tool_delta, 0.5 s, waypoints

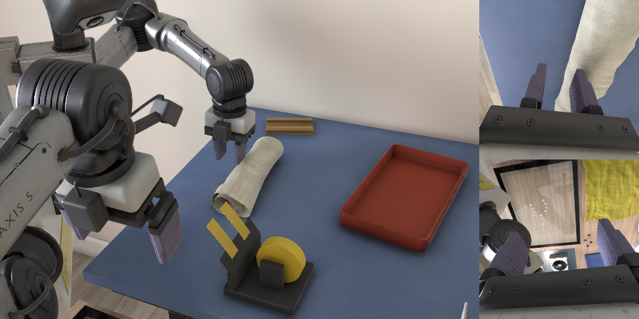R -134 367 454, 8 98 19, 92 1 -39, 94. L -40 599 995, -3 100 2, 91 4 -40, 34. Base. Camera 669, -2 53 85, 100 3 0

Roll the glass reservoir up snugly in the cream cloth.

R500502499500500500500 L499559505496500500499
